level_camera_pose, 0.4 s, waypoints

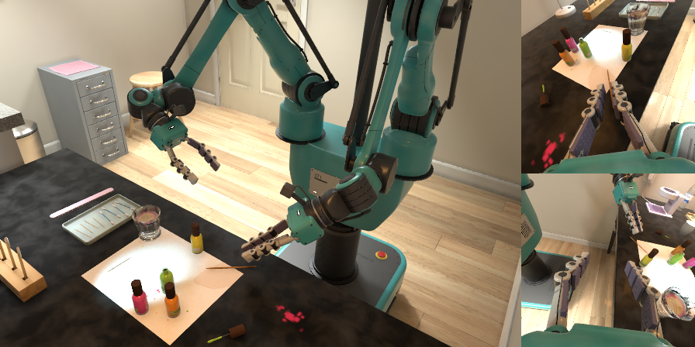R -143 530 849, 69 50 -52, -61 0 -80, 70. L -15 591 622, -82 57 -5, -6 0 100, 12. Camera 644, 0 54 84, 100 -1 0
R464633462569550448439500420070 L496648405418557495494500600012

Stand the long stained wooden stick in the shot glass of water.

L496657406418557495494500600012
